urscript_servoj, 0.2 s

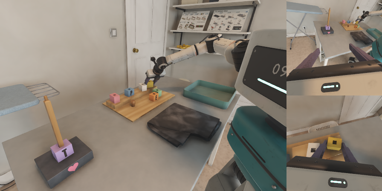R joints 60 97 -85 89 -130 51 82, 372 -762 861, 27 -59 -76, -91 -41 0, 62. L joints 7 61 22 102 -62 91 -30, 420 324 1051, 29 -82 -50, -80 -49 33, 128. Torso joints 346. Base. Camera 404 257 1254, 1 -90 -44, -100 -2 2
servoj([1.0535, 1.6952, -1.4809, 1.5621, -2.2756, 0.8873, 1.4313]) # right
rq_move(132) # right
servoj([0.1186, 1.0639, 0.3922, 1.7756, -1.0813, 1.5905, -0.5314]) # left
rq_move(0) # left
set_torso([0.346])
set_base([0.000, 0.000, 0.0000])

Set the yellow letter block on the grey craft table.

servoj([1.0471, 1.6836, -1.4878, 1.5415, -2.2785, 0.8697, 1.4341]) # right
servoj([0.1179, 1.0636, 0.3931, 1.7755, -1.0812, 1.5909, -0.5317]) # left
set_base([0.000, 0.000, -0.0001])
